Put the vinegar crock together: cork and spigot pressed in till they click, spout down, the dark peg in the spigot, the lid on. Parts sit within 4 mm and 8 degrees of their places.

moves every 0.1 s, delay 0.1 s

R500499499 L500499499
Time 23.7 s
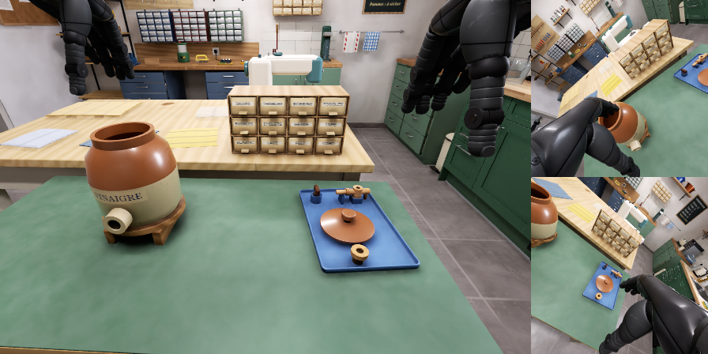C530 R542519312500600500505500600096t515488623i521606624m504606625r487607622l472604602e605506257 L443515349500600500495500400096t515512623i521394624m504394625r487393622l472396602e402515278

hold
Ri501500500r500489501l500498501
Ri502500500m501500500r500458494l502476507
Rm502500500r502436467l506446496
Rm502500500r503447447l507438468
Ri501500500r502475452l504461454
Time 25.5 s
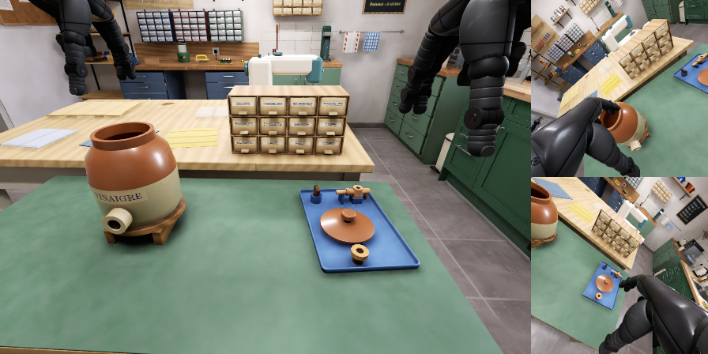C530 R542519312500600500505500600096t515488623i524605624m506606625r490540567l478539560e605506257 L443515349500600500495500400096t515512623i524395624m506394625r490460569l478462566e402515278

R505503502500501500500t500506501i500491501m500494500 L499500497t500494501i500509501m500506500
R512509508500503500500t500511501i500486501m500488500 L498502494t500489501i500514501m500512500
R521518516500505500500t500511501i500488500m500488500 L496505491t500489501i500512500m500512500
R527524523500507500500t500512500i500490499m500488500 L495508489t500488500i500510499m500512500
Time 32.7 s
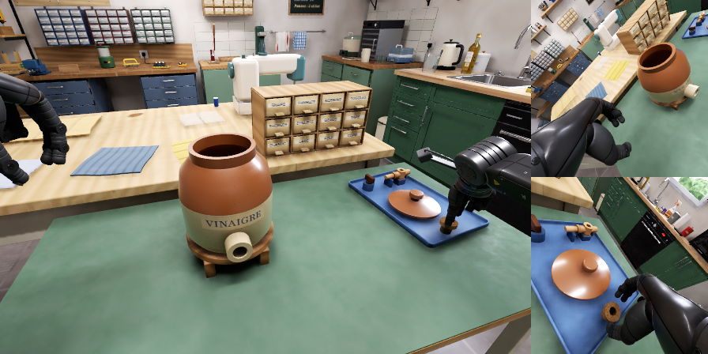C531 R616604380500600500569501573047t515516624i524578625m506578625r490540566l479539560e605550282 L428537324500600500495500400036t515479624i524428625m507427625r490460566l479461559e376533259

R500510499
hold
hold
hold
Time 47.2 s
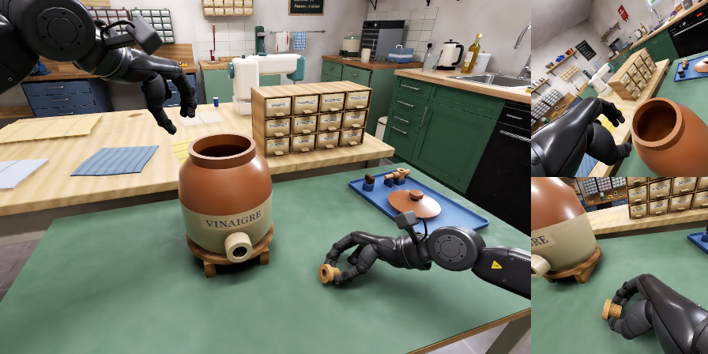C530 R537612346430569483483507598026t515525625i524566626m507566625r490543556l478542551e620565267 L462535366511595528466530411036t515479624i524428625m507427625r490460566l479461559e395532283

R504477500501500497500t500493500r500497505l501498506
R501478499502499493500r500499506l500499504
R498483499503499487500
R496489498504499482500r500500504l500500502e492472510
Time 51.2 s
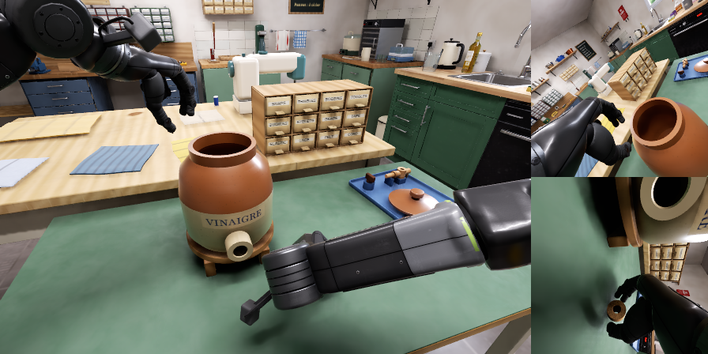C531 R530611343564574518473500596045t515517625i524577626m507576625r490541566l479539560e574535293 L462535365511595528466530411036t515479624i524428625m507427625r490460566l479461559e396531283

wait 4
R501499500
hold
hold
hold
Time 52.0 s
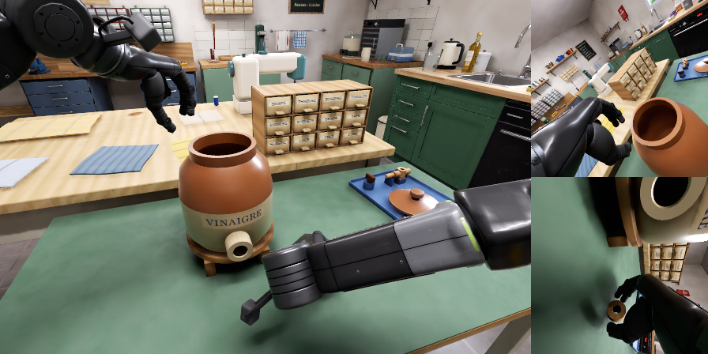C531 R530611343564575518473500596045t515517625i524577626m507576625r490541566l479539560e574535293 L462535365511595528466530411036t515479624i524428625m507427625r490460566l479461559e396531283

Rt500506500i500494500m499495500
hold
Rt500506500i500494500m500495500
Rt500505500i500493500m500495500
Rt500500499i500493500m500495500
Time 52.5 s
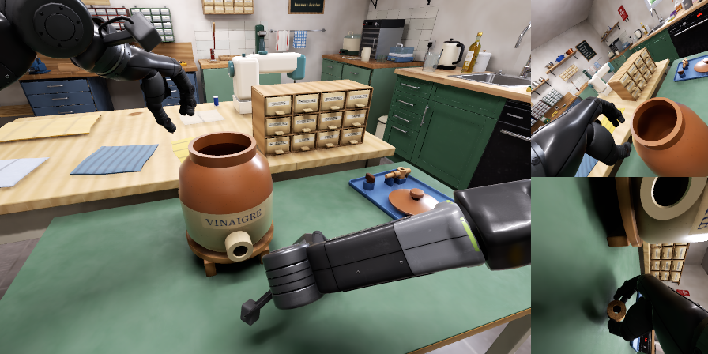C531 R530611343564575518473500596034t515522625i524571626m506571625r490541566l479539560e574535293 L462535365511595528466530411036t515479624i524428625m507427625r490460566l479461559e396531283

Rt501504499i500497499m500499499
Rt501512497i499496498m500497498r500500498l500501498
Rt502520496i499495498m500496498r500500497l501500497
Rt502520495i499493498m500493498l501501497
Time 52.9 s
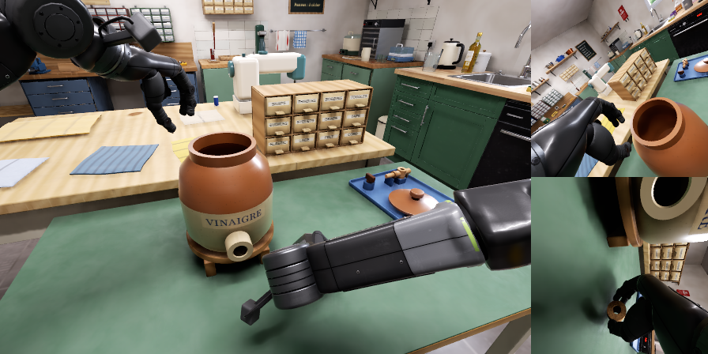C531 R530611343564575518473500596032t515522624i524569625m506570625r490541565l478539559e574535293 L462535365511595528466530411036t515479624i524428625m507427625r490460566l479461559e396531283

Rt502518496i499491498r500500497l501501497
R501496499m500492498r500500497 L503499498
R501492499l500500498 L505499495
R501486499r500500497l500500498 L508500492501501500500
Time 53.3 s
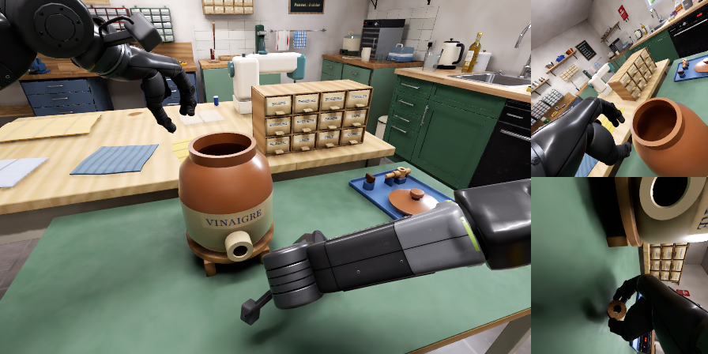C531 R530610343564574518473500596031t515524624i524569625m506570625r490541561l479540555e574535293 L462535365511595528466530411036t515479624i524428625m507427625r490460566l479461559e396531283

R501481499501499499500 L510500490501502500500
R501478498501495498500r499501497l500501498 L511501489502502500500
R501477498501489497500 L513502488501502499500
R500477497502484496500 L514502487501502499500
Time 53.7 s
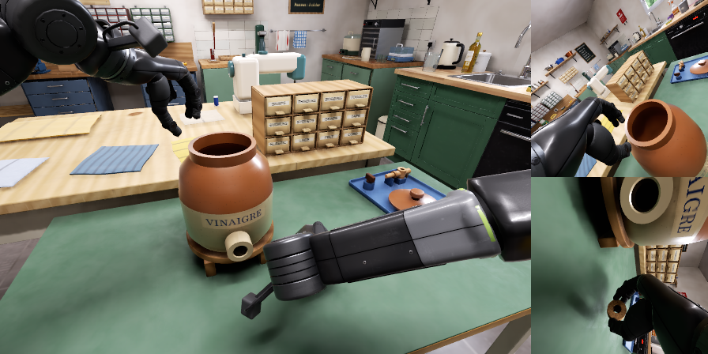C531 R531604343565573521469500595031t515524624i524569625m506570625r490541558l479541553e575531292 L465536362512595529465532412036t515479624i524428625m507427625r490460566l479461559e395531282

R499477495502481495500r500501498l500501498 L514502487501502499500
R496480493502479495500 L513502488
R492483491502479495500 L511501489501501500500
R489489490502479495500 L509501491501501500500
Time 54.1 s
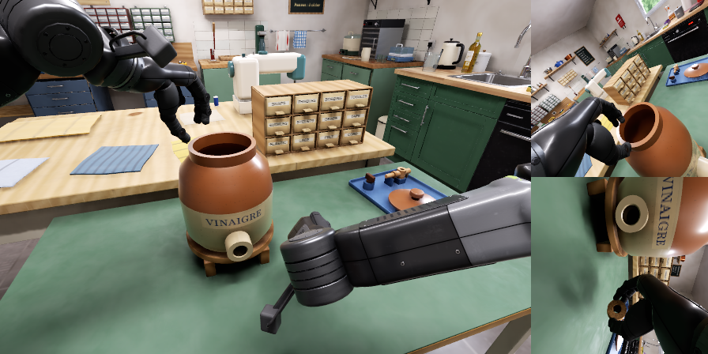C531 R529595342562568539446500584031t515524624i524569625m506570625r490542556l478542551e581525288 L470537358513594530463533413036t515479624i524428625m507427625r490460566l479461559e394532282

R487493488502479494500 L508500492501501500500
R485495487503479494500 L505500495
R483497486503479494500
R482498485502479495500
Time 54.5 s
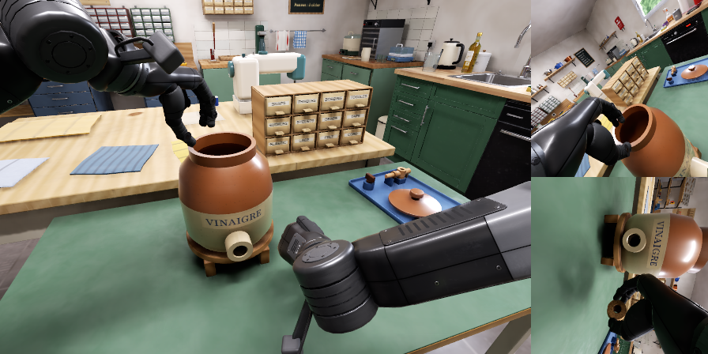C531 R523593339553562557425503566031t515524624i524569625m506570625r490542556l478542551e584522285 L472537356514594531462534414036t515479624i524428625m507427625r490460566l479461559e394532282

R481498485502479495500
R481498485502479495500
R481498485502479495500
R481498485502479495500
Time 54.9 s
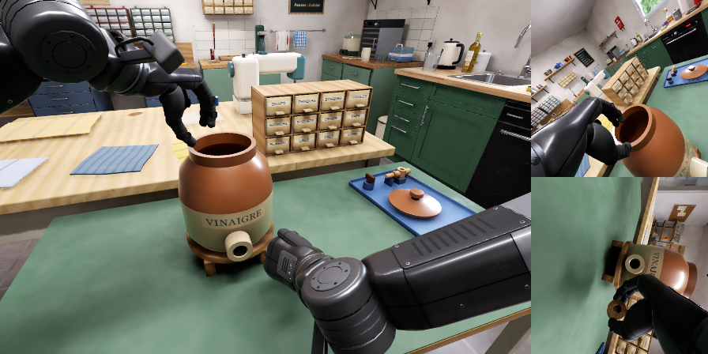C531 R515592334540557572410507544031t515524624i524569625m506570625r490542556l478542551e585521284 L472537356514594531462534414036t515479624i524428625m507427625r490460566l479461559e394532282

R481498485502479495500
R481498485502479494500
R481498485502479494500
R481498486502479495500
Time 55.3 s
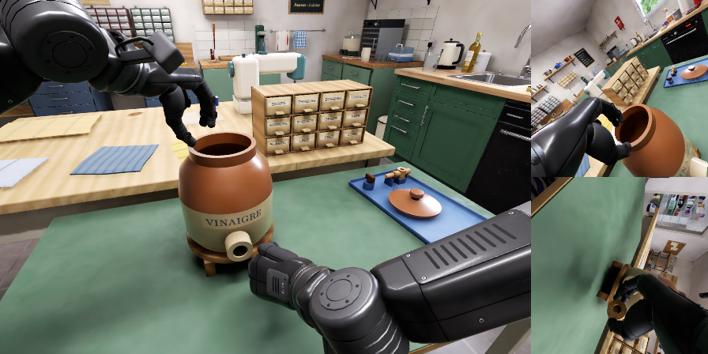C531 R507592329523553582403514518031t515524624i524569625m506570625r490542556l478542551e586520283 L472537356514594531462534414036t515479624i524428625m507427625r490460566l479461559e394532282

R481499486502479495500
R483498487503479495500
R484498489503479495500
R485498494502481495500
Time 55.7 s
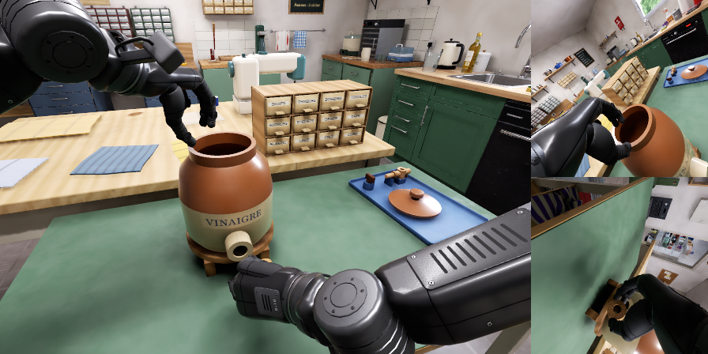C531 R499591324503549587403521491031t515524624i524569625m506570625r490542556l478542551e586518282 L472537356514594531462534414036t515479624i524428625m507427625r490460566l479461559e394532282

R486498500501484496500
R487498507501489497500
R488498514
R491499515
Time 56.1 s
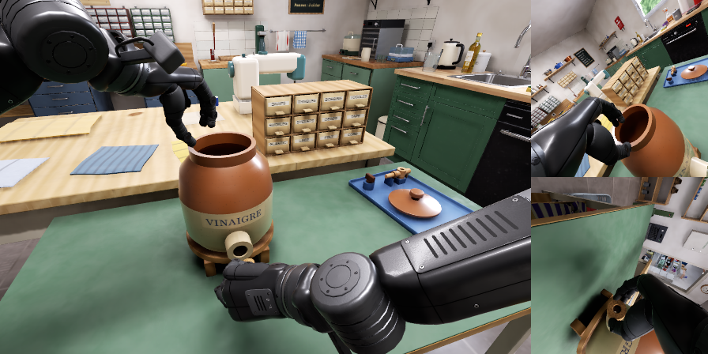C531 R493591325489548587407526474031t515524624i524569625m506570625r490542556l478542551e585516281 L472537356514594531462534414036t515479624i524428625m507427625r490460566l479461559e394532282

R496499509
hold
hold
hold
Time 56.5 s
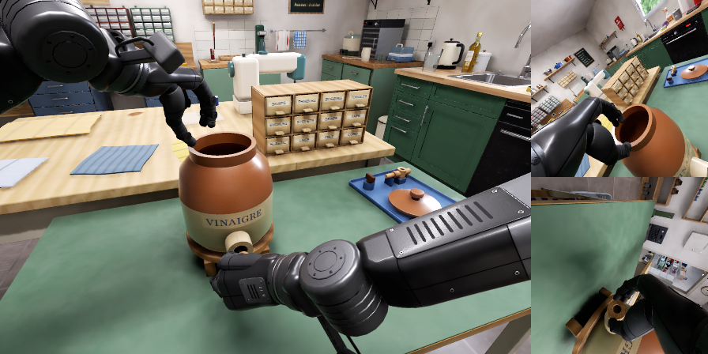C531 R491591329488548587407526473031t515524624i524569625m506570625r490542556l478542551e582516282 L472537356514594531462534414036t515479624i524428625m507427625r490460566l479461559e395532282

hold
L501499499
L502499498
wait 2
L501498499
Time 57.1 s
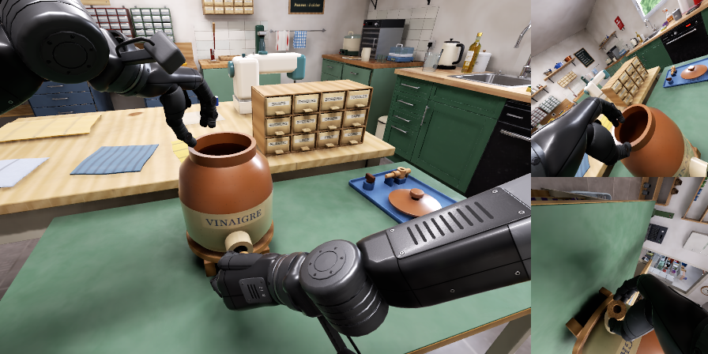C531 R491591329488548587407526473031t515524624i524569625m506570625r490542556l478542551e582516282 L473537355514594531462534414036t515479624i524428625m507427625r490460566l479461559e395532282

hold
R500499500 L500500499
R499500503502498501500 L501507499
R498500506505497502500 L501515499501501500500e495505498
R498500510 L501519500
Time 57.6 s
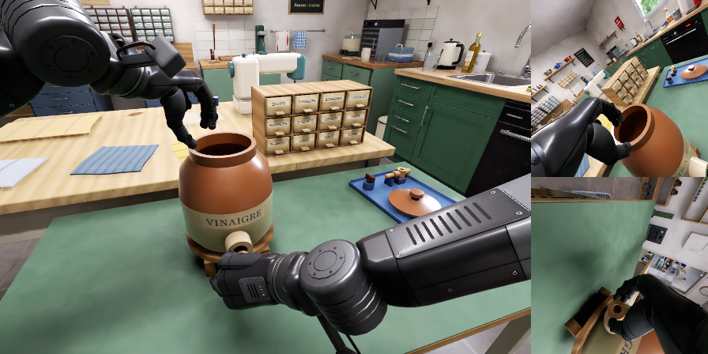C531 R491591330487546588407526472031t515524624i524569625m506570625r490542556l478542551e583517283 L473539356514594531462534414036t515479624i524428625m507427625r490460566l479461559e394533282

R497499512 L501518500
R496499512 L501517499
R496499511 L501516498
R498499507 L500515499
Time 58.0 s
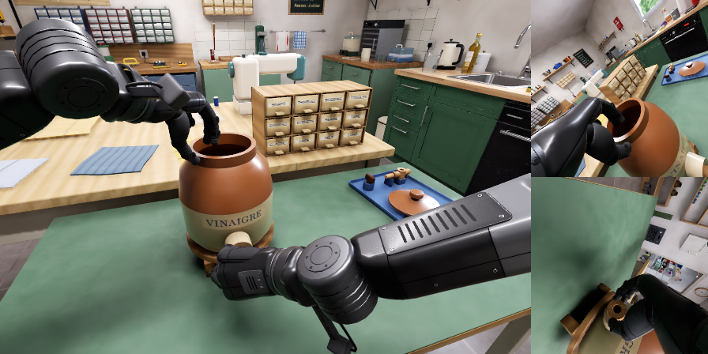C531 R489591334485544589407526472031t515524624i524569625m506570625r490542556l478542551e583520284 L473547356514594532462535414036t515479624i524428625m507427625r490460566l479461559e392536282

R500499503 L501513499
L501508499
hold
hold
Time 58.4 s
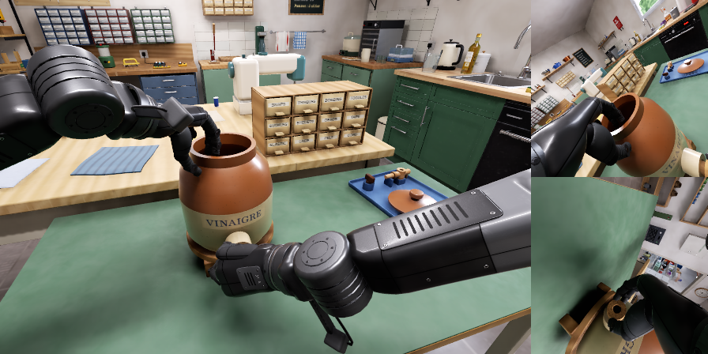C531 R489591335485544589408526472031t515524624i524569625m507570625r490542556l478542551e582520285 L473551356514594532462535414036t515479624i524428625m507427625r490460566l479461559e391538282

R501499502501500500500
hold
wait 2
Rt500509498i499495499m500496499 Lt500495500i500505500m500505500
Rt499500500i500499500m500499500
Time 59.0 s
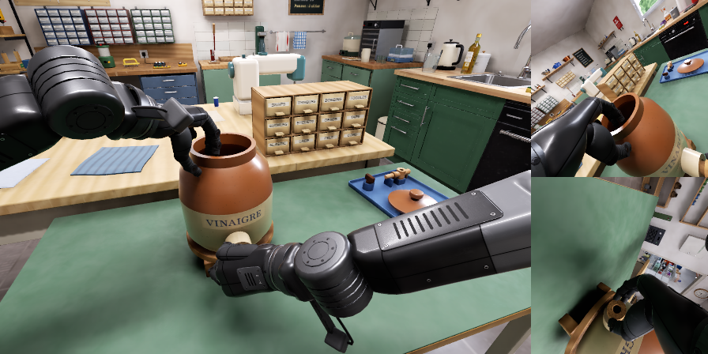C531 R489591336484543589408526471031t515524624i524569625m507570625r490542556l478542551e582521285 L473551356514594532462535414036t515479624i524428625m507427625r490460566l479461559e391538282

Rt500499500i500501500m500501500
Rt500499500i500502500m500502500 Lt500496500i500505500m500505500
Rt500499500i500503500m500503501 Lt500497500m500505500
Rt500498500i500503500m500504501 Lt500497500i500505500
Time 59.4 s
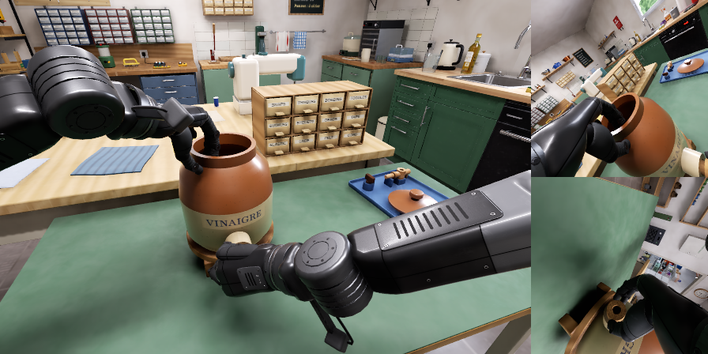C531 R489591336484543589408526471034t515521625i525570626m507570624r490542556l478542551e582521285 L473551356514594532462535414025t515473624i524433625m507433625r490460566l479461559e391538282

Rt500496500i500506500m500508502r500500503l500499503 Lt500496500i500505500m500505500
Rm500509502r500499503 Li500505500m500505500
Rt500498500i499503500m499511502r500498507l501498506 Lt500496500i500505500m500505500
Rl500499503 Lt500496500i500505500m500505500
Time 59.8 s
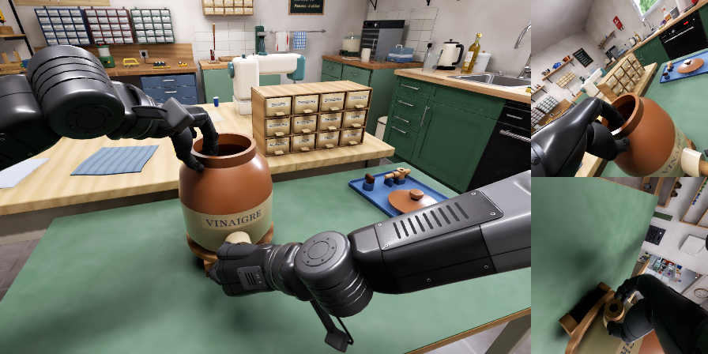C531 R489591336485543589408526471042t515518625i524576626m507573624r490542558l478541553e582521285 L473551356514594532462535414015t515469624i524439625m507439625r490460566l479461559e391538282

Rm500499500l500500503 Lt499496500i500500499m499500500
Rr500500502l500500502 Lt499496500i500499500
Rm500496500r500500502 Lt500496500
Rr500500502 Lt500495500
